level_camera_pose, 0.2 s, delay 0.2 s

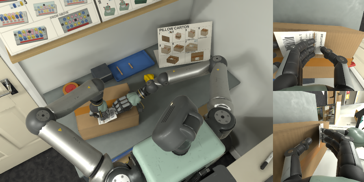R -96 1069 583, -80 47 -38, -42 -88 -20, 34, tips 0 -28 145, 23 24 147, 0 24 147, -23 29 147. L -202 1089 561, -4 100 -1, -96 -4 -28, 14, tips 0 14 145, 23 -18 147, 0 -18 147, -23 -16 148. Camera 1258, 0 83 56, 100 -1 0
R476767396420547462458412480034t500500500i500500500m500500500r500500500 L449772390496600499404496472014t500500500i500500500m500500500r500500500

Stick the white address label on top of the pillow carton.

R486766400421547462457412479050t500493500i500509500m500509500r500504500 L449775390494600499404494472012i500499502m500502501r500502500
